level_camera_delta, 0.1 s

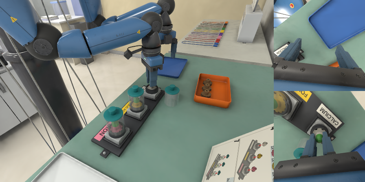R 40 324 519, 0 100 1, -33 -1 95, 20. L 115 291 696, 0 100 0, 96 0 30, 94. Base. Camera 403, -4 58 82, 100 7 0

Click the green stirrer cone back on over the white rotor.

R500505500500500500480 L500500500 B500500500
